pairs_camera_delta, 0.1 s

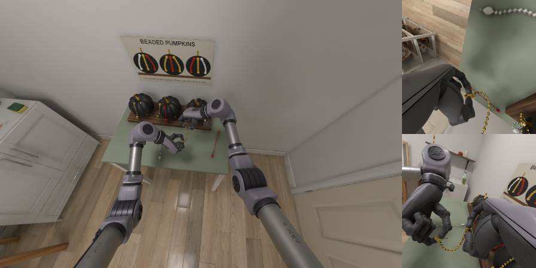R -81 -37 706, -35 62 70, -85 -52 4, 2, tips 15 34 108, 22 55 109, 5 45 63, -12 43 56, -28 40 50. L -89 37 719, 75 -26 61, -13 -96 -24, 1, tips 14 -34 108, 22 -55 109, 5 -45 63, -12 -43 55, -28 -40 51. Base. Head 0 60. Camera 1592, 0 -50 -87

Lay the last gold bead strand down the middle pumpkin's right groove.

R: position x=-4 y=-1 z=-9 rotation rx=-2.5 ry=-0.9 rz=+0.5 grip=-2 thumb thumb_x=+1 thumb_y=+6 thumb_z=-2 index index_x=-1 index_y=-6 index_z=-4 middle middle_x=+0 middle_y=+0 middle_z=+0 ring ring_x=+0 ring_y=+0 ring_z=+0 little little_x=+0 little_y=+0 little_z=+1 | L: position x=-3 y=-4 z=-3 rotation rx=+3.0 ry=+0.8 rz=+2.4 grip=-1 thumb thumb_x=+2 thumb_y=-6 thumb_z=-2 index index_x=-1 index_y=+6 index_z=-3 middle middle_x=+0 middle_y=+0 middle_z=+0 ring ring_x=+0 ring_y=+0 ring_z=+0 little little_x=+0 little_y=+1 little_z=+1 | base forward=+0 left=+0 turn_left=+0.0
